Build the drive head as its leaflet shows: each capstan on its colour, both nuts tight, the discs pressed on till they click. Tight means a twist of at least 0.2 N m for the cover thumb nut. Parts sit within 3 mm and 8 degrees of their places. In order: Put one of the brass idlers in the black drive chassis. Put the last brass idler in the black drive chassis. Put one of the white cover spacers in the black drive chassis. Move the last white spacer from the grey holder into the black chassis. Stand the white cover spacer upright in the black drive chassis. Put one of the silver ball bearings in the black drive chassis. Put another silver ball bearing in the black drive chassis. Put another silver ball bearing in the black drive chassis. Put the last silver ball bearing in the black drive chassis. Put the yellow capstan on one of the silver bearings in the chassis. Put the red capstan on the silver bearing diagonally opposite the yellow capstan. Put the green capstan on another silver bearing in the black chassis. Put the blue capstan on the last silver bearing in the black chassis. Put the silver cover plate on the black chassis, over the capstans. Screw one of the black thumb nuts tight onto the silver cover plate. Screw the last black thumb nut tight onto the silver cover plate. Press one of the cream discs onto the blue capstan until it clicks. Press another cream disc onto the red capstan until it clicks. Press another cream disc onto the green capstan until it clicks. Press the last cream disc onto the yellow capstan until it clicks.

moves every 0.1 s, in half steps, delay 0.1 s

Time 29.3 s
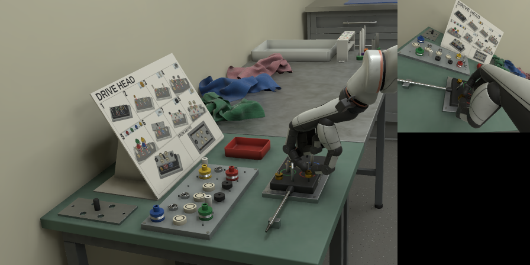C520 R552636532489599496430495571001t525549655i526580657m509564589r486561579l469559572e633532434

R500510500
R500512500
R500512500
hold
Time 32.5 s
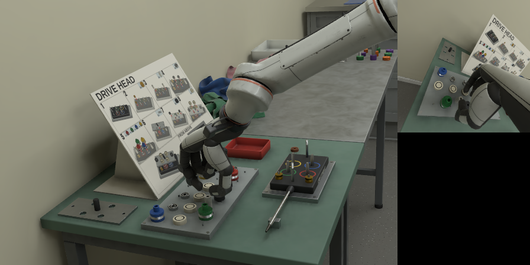C520 R492637518501600500430501571011t525543655i525590657m509562605r486557593l470556584e606531461

hold
hold
hold
R502508499
R502518499
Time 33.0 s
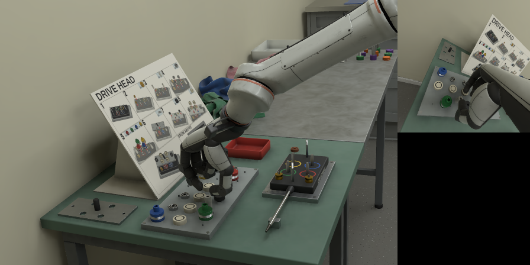C520 R493637518500600500430500571011t525543655i525590657m509562605r486557593l470556584e606531461

R502524499500498500500
R503524501
R503518501
R502510499
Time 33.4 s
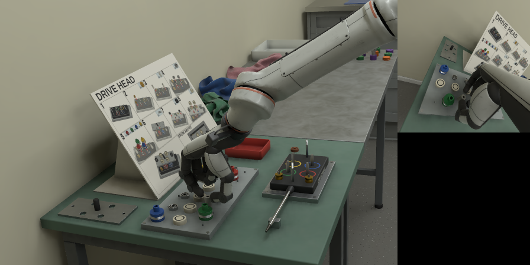C520 R493641518500600500429500571011t525543655i525590657m509562605r486557593l470556584e604531461

R500504500
hold
hold
hold
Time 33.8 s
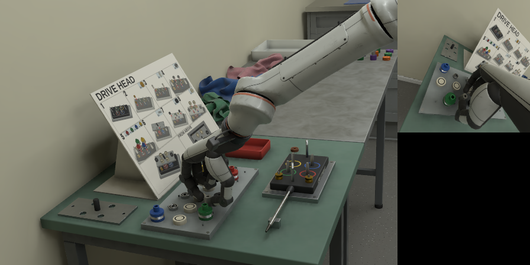C520 R493643518500600500429500571011t525543655i525590657m509562605r486557593l470556584e604531462

hold
hold
R503496501
hold
R502498499
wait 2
Rt500503500i500496500
Rt500505500i501494500
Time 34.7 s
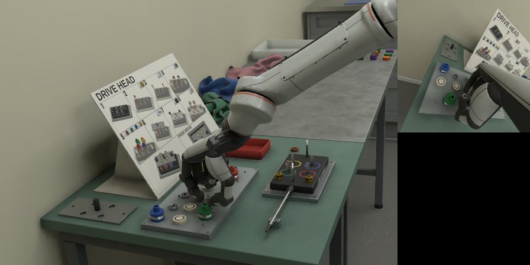C520 R493643518500600500429500571011t525544655i525590657m509562605r486557593l470556584e604531462

hold
Rt500503500i501494499
Ri500494499
Rt500498500i500498500
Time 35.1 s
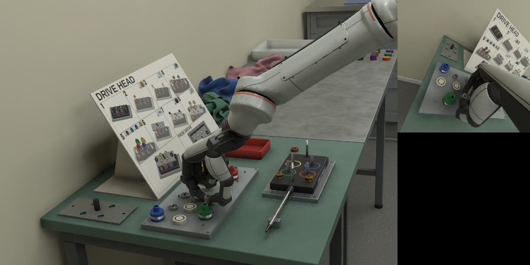C520 R493643518500600500429500571003t525548655i526583657m509562605r486557593l470556584e604531462

Rt500501498i500498498m500500499r500500499l500500499
Rt500505497i501495497m500500496r500500496l501500496
R503496501t500508496i501493496m500499495
R504486500t501507497m500500495r500500496l501501496
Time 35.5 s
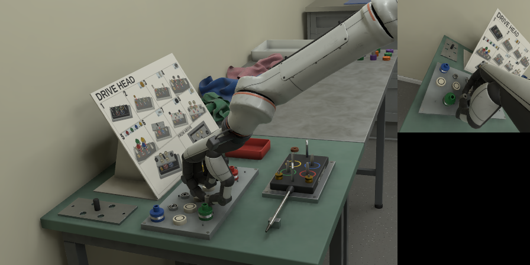C520 R493643518500600500429500571002t525548653i526581656m509562603r486557591l470556582e604531462

R508472502t501508498i501493497m500500495r500500496l501501496
R523454507500504500500m500500496r500500496
R544442513501508502500i501492497m500500496r500501496l500501497
R566440518501510502500m500500496r500501496l500501497
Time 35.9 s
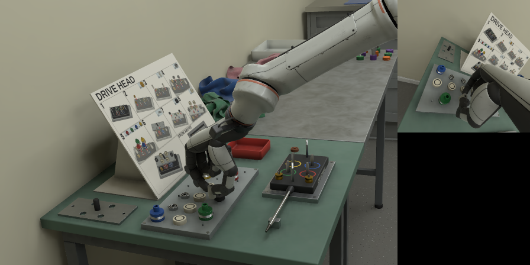C520 R496636519500600500431500572000t525550654i526580656m509561597r486557586l470557577e608530460

R583444523502512499500t501508497i502491497m500500496r499501496l500501497
R591462525502512499500t501509496m500500496r499501496l500501497
R595478527502514499500
R595490527502514499500i501492495m500501497r500502498l500501498
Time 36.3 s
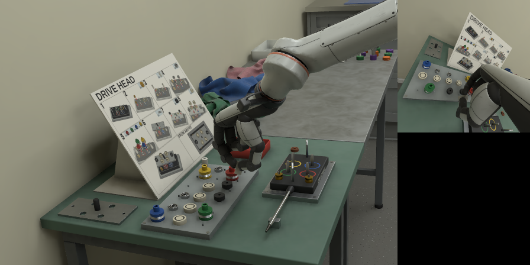C520 R514626525498600501437498578000t525550654i527580657m509562592r486558581l469558574e623529453

R593498527502514499500
R593500527502514499500m500502498r500502499
R586500524501514497500
R571500519501512497500
